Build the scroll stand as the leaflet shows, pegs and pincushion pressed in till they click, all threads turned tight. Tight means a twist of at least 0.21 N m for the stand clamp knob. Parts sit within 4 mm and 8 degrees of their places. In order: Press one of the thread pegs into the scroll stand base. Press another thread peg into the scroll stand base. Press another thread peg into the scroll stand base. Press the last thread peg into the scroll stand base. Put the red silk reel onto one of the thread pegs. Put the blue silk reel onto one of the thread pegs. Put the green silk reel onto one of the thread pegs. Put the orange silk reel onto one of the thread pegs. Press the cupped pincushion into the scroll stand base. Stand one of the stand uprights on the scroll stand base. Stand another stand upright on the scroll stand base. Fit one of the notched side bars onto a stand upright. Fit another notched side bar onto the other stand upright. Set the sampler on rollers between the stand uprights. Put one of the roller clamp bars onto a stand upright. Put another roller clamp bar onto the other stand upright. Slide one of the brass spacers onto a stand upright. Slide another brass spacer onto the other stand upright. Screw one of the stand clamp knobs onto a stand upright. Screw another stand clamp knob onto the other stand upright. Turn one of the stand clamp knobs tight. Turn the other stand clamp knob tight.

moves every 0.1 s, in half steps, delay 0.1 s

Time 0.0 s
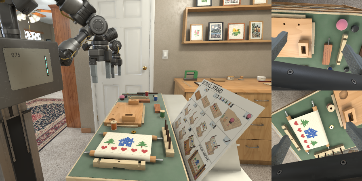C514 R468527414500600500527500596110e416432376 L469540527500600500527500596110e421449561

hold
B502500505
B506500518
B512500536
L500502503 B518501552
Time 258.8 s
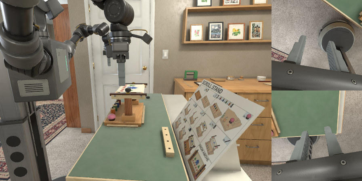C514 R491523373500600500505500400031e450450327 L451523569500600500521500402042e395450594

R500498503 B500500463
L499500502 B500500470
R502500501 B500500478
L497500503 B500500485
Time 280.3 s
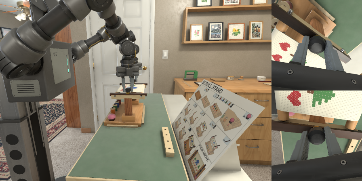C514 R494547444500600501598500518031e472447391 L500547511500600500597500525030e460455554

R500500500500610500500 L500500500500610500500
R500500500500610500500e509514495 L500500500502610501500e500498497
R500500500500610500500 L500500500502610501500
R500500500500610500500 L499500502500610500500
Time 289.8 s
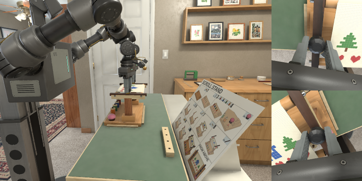C514 R494547443500600500458500409031e478458386 L500547511499600500466499406031e459454553

R500500500500610500500e499496504 L500500500500610500500e503502500
R500500500500610500500 L500500500501610498500
R500500500500610500500e502504501 L500500500500608500500
R500500500500610500500e496494505 L500500500500610500500e502504501
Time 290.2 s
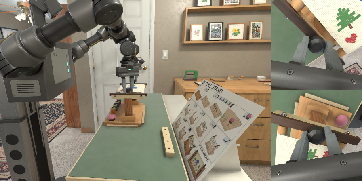C514 R494547444500600500403500476031e479459386 L500547511499600500406499467031e459453552

R498500499500608500500 L500500500500608500500
R498500499500610500500e503504500 L500500500500610500500
R500500500500608500500e497494503 L500500500500608500500e500502503
R500500500500608500500 L500500500500608500500
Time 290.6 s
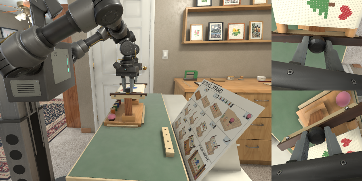C514 R494547443500600500410500543031e479459386 L500547511499600500406499534031e459453552

R500500500500602500500e504508498 L500500500500602500500
R500500500500582500500 L500500500500580500500
R500500500500556500500 L500500500500554500500
R500500500500528500500 L500500500500528500500
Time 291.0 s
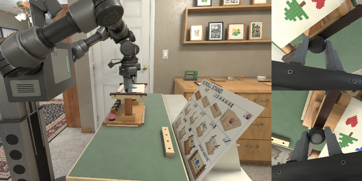C514 R494547444500600500454500589031e480460386 L500547511500600500445500584031e459453552

hold
hold
R498500499500500500510 L500500500500500500510
R498500499500500500509 L500500500500500500509
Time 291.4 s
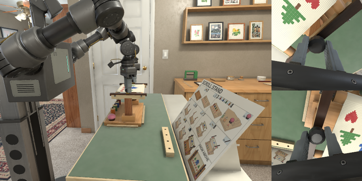C514 R494547443500600500461500592035e480461386 L500547511500600500452500588031e459452551

hold
hold
R500500500500496500500 L500500500500496500500
R500500500500482500500 L498500499500482500500
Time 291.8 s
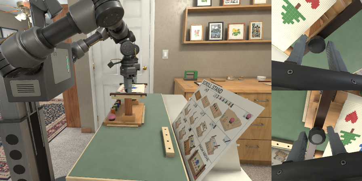C514 R494547443500600500461500592040e480461386 L500547511500600500452500588040e459452551

R500500500500464500500 L498500499500464500500
R500500500500436500500e493486505 L500500500500436500500
R500500500500410500500 L500500500500410500500
R500498500500396500500 L500500500500396500500
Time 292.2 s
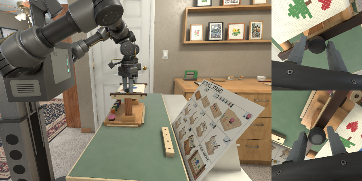C514 R494547443500600500432500573040e479460386 L500547511500600500425499566040e460454552

R500500500500392500500e489482507 L500500500500392500500
R500500500500392500500 L500500500501390498500
R499498502500392500500 L500500500501392498500e502510507
R499498502500392500500 L500498500500392500500
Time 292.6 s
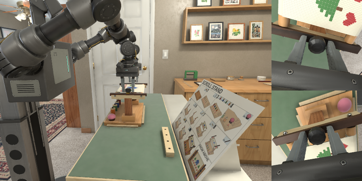C514 R494548443500600500400500506040e477456387 L500547511500600500400500495040e461457554

R498498499500390500500e488480508 L500500500500390500500
R498500499500390500500 L498500499500392500500
R500500500500392500500 L500500500500392500500e502508504
R500500500500392500500 L500500500500390500500e497494497
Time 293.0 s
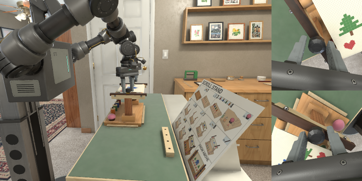C514 R494547443500600500426500433040e475452389 L500547511499600500433499426040e462460556

R501500498500392500500 L500500500501392498500
R500498500500390500500e487478510 L498498499501392498500
R500500500500390500500 L498500499500392500500e498496499
R500500500500390500500 L500500500500390500500
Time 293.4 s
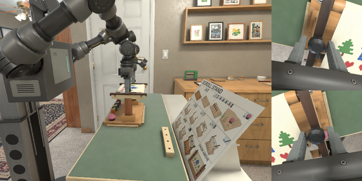C514 R494547443500600500495500400040e473449391 L500547511500600500504500400040e462460556

R500500500500392500500 L500500500500390500500e500502500
R500498500500392500500 L500498500500390500500
R500500500500392500500e485480511 L500500500500392500500e498494499
R499500502500390500500e496492502 L500500500500392500500
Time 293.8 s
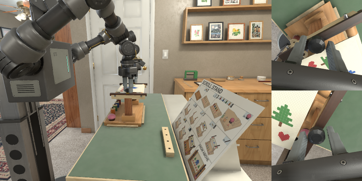C514 R494547443500600500567499426040e470445393 L500547511500600500574500433040e462461556

R498498499500392500500 L500500500500392500500
R498500499502392501500 L500500500500392500500e498498499
R500500500500392500500e500502497 L500500500500392500500
R500500500500392500500 L498498499500392500500e501500498
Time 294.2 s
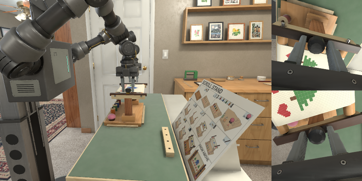C514 R494547443500600500600500495040e469443394 L500547511500600500600500504040e462460556

R500500500500392500500e505504497 L498498499500390500500e500498497
R500500500500390500500 L499500502500390500500e498492496
R498500499499392502500e501504498 L500500500500392500500
R498498499500394500500 L500500500500394500500
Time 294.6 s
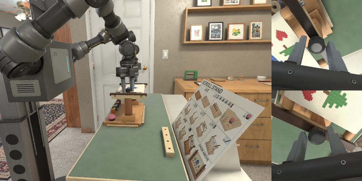C514 R494547443500600500574500567040e469444394 L500547511500600500568500574040e461459556

R500500500500400500500e499498502 L500500500500400500500
R500500500500420500500 L500500500500420500500
R500500500500446500500 L500500500500446500500e498496499
R500500500500472500500 L500500500500472500500
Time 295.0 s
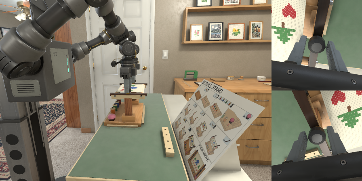C514 R494547443500600500519500598040e469443394 L500547511500600500510500600040e462462556

hold
hold
R500500500500502500460 L500500500500502500460
hold
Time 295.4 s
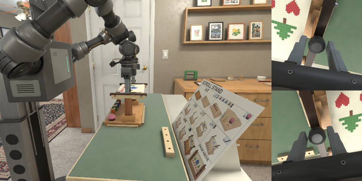C514 R494547443500600500512500599040e468443395 L500547511500600500502500600040e462461556

hold
hold
hold
hold
R500500500500516500500 L498500499500516500500
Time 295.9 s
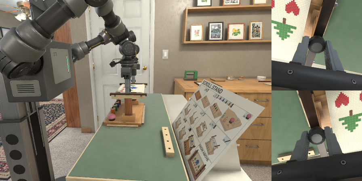C514 R494547444500600500512500599031e468443395 L500547511500600500502500600030e462461556

R500500500500538500500 L498500499500536500500
R500500500500566500500 L498500499499566502500e495488496
R500500500500590500500 L500500500499590502500
R498500499500604500500 L498500499499604502500
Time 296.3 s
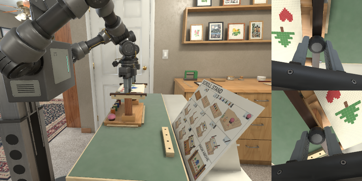C514 R494547444500600500545500589031e469444394 L500547511500600500536500593030e462460556

R498500499500608500500 L498500499499608502500e495486493
R500500500500608500500 L498500499499608502500
R500500500500610500500e509514492 L497500500500610500500
R500500497500610500500 L498500499500610500500
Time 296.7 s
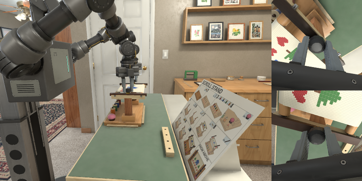C514 R494547444500600500595500533031e472448391 L500547511500600500591500542030e460457554

R498500499500608500500 L500500500500608503500e496482486
R500500500500608500500 L500500500500608503500
R500500500500608500500 L499500502502608501500e500500500
R500500500500610500500 L499500502500608500500
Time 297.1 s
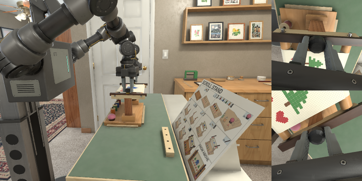C514 R494547443500600501590500456031e474451389 L500547510500600500594500465030e459454552

R500500500500610500500 L499500502500608500500
R500500500500608500500e510514498 L499500502500608500500e501498496
R500500500500608500500 L500500500502610501500
R500500500500610500500 L500500500502610501500
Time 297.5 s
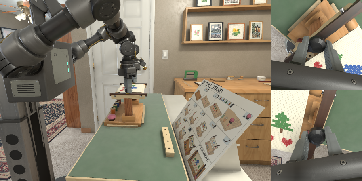C514 R494547443500600500533500405031e477455387 L500547511500600499542499409030e459454553

R500500500500608500500 L500500500501608498500e503504500
R500500500500608500500 L499500502501608498500
R500500500500610500500e506512499 L499500502500608500500
R500500500500610500500e497496503 L500500500500610500500e501502498
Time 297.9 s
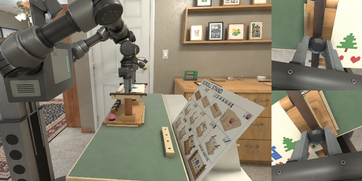C514 R494548443500600500457500410031e479459386 L500547511499600499466499406030e460454553

R498500499500610500500 L500500500501610498500
R498500499500610500500e502504501 L500500500500608500500
R500500500500608500500e496494505 L502500501500608500500e502504501
R500500500500608500500 L500500500500610500500
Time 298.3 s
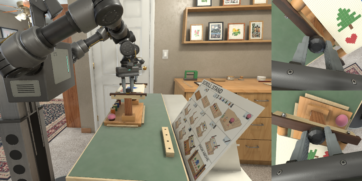C514 R494548443500600500405500467031e479460386 L500547511499600500410499457030e459453552

R498500499500610500500e503504500 L501500498500610500500
R498500499500610500500e500498500 L501500498500608500500e502502501
R500500500500610500500e497494503 L500500500500608500500
R500500500500608500500 L500500500498608499500
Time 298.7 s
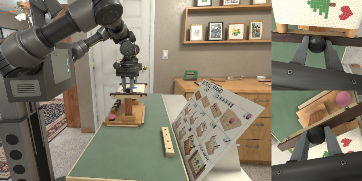C514 R494548443500600500410500544031e479459386 L500547511499600501406499533030e460454552

R500500500500602500500 L500500500498602499500
R500500497500580500500 L500500497500580500500
R501500498500554500500e501504498 L500500497500554500500
R501500498500528500500 L501500498500528500500
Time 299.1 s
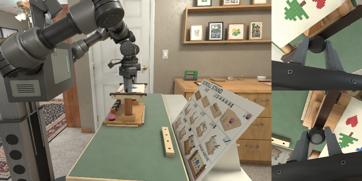C514 R494548443500600500454500589031e480461385 L500547511500600501444499583030e459452551

hold
hold
R500500500500500500510 L500500500498500499510
hold
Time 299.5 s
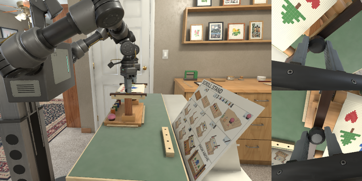C514 R494548443500600500462500592031e480461385 L500547511500600501451499587030e459452550

hold
hold
R499500502498496499500 L499500502500496500500
R499500502498482499500 L497500500500482500500
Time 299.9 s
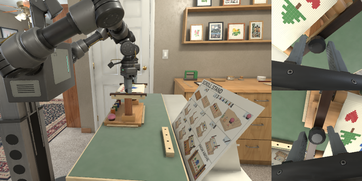C514 R494548443500600500462500592041e480461385 L500547511500600500451500587040e459452551

R498500499500464500500 L498500499500464500500
R498498499500436500500 L500500500500436500500
R501498498500410500500 L500500500500410500500
R500500500500396500500e489480507 L500500500500396500500
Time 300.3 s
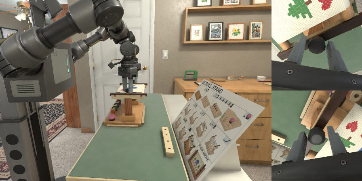C514 R494548443500600500433500574041e480461386 L500547511500600500425500566040e459453552

R500500500500392500500 L500500500500392500500
R500500500500392500500 L500498500500390500500
R500498500500390500500e489480509 L500500500500390500500
R500500500500390500500 L500500500500390500500
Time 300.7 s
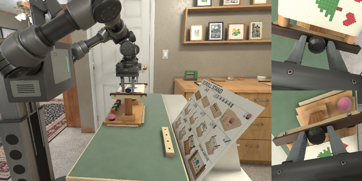C514 R494548443500600500400500507041e478457387 L500547511499600500400499494040e460457554

R500500500500390500500 L500500500500390500500e503510505
R497500500500392500500 L500500500500392500500
R498498499500390500500e487478510 L500498500501392498500
R500498500500390500500 L498500499500390500500e502502501
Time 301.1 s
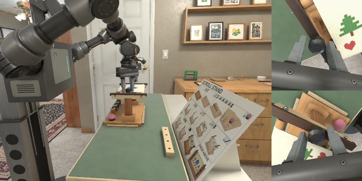C514 R494548444500600500425500434041e476453388 L500547511499600500433499426040e461460555

R500500500500390500500 L498500499500390500500e499494494
R500500500500392500500 L500500500500392500500
R500500500500392500500 L500498500500392500500e502506501
R500498500500392500500 L500500500500392500500e500496497
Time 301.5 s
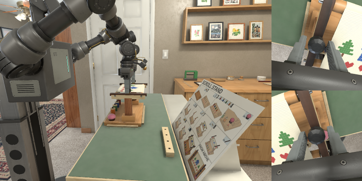C514 R494548443500600500493500400041e473449391 L500547511500600499505499400040e462460556

R500498500501390498500 L499500502502390501500
R500500500501390498500 L498500499500390500500
R500500500500392500500e484484513 L498500499500392500500e500500500
R500500500500392500500 L500500500500392500500e497490495
